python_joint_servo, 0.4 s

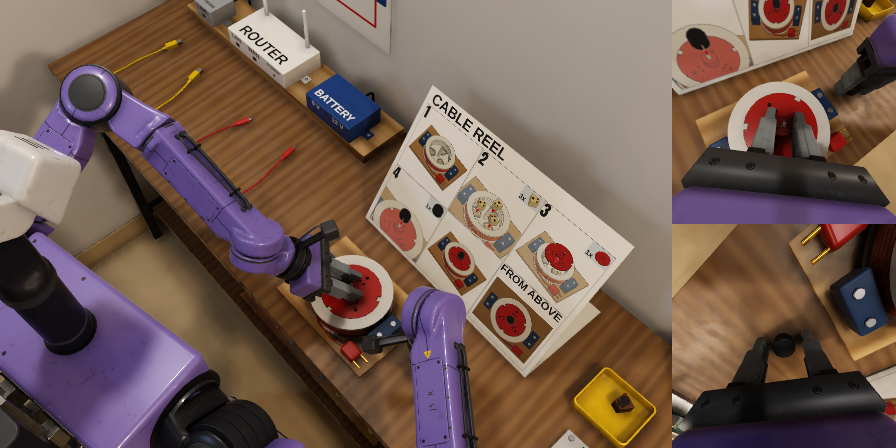R joints 140 92 41 129 53 112 -142, 375 -358 17, -1 1 -100, 62 79 0, 48. L joints 117 4 70 111 51 49 62, 416 -182 69, 44 -54 -72, -78 -63 0, 25. Torso joints 589. Camera -13 -525 1089, 42 36 -83, 60 -80 -4
right.servo_j([2.441, 1.614, 0.714, 2.246, 0.923, 1.957, -2.471])
right.gripper.move(0.048)
left.servo_j([2.041, 0.076, 1.225, 1.929, 0.885, 0.862, 1.088])
left.gripper.move(0.025)
torso.move(0.589)

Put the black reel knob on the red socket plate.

right.servo_j([2.441, 1.613, 0.712, 2.248, 0.922, 1.950, -2.465])
right.gripper.move(0.008)
left.servo_j([2.035, 0.074, 1.221, 1.926, 0.878, 0.861, 1.093])
left.gripper.move(0.000)
